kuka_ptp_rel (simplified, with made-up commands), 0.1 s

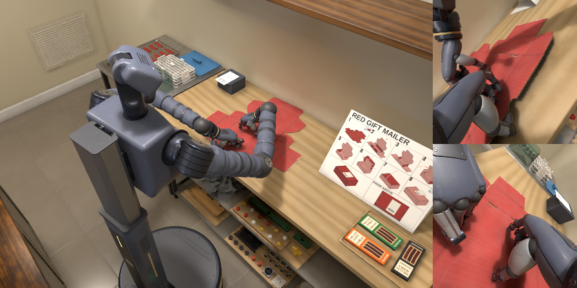R joints 49 17 -44 67 71 -74 -56, 594 -59 815, 2 0 -100, 12 99 0, 60, tips 7 -4 124, 13 99 125, 6 44 72, -10 40 65, -22 40 59. L joints 61 22 -97 107 18 -61 70, 464 -59 801, 10 -7 -99, -83 54 -12, 29, tips 16 -17 107, 16 -78 107, 6 -43 75, -10 -40 67, -21 -39 60. Torso joints 687. Base. Camera -437 -774 1975, 53 48 -70, 63 -77 -5

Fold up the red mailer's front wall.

R: GRIP(59.0)
L: PTP_REL {A1 0.28, A2 0.19, A3 0.44, A4 0.13, A5 -0.51, A6 0.25, A7 -0.03}
